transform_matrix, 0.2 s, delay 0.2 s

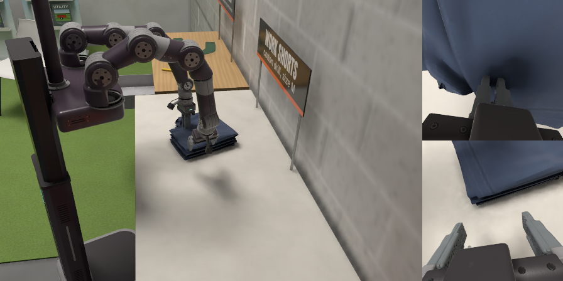R 450 -172 930, 15 53 -84, 99 -15 8, 94. L 507 84 871, -1 -4 -100, 0 -100 4, 11. Base. Camera -233 -1406 1857, 43 72 -54, 87 -50 2
right matrix: 0.079 0.986 0.149 0.450 0.838 -0.147 0.526 -0.172 0.540 0.084 -0.837 0.930; gripper: 0.094
left matrix: 1.000 0.000 -0.007 0.507 0.000 -0.999 -0.045 0.084 -0.007 0.045 -0.999 0.871; gripper: 0.011
base: 0.000 0.000 0.000

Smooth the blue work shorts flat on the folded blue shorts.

left matrix: 1.000 0.001 -0.006 0.507 0.000 -0.999 -0.045 0.084 -0.006 0.045 -0.999 0.869; gripper: 0.012
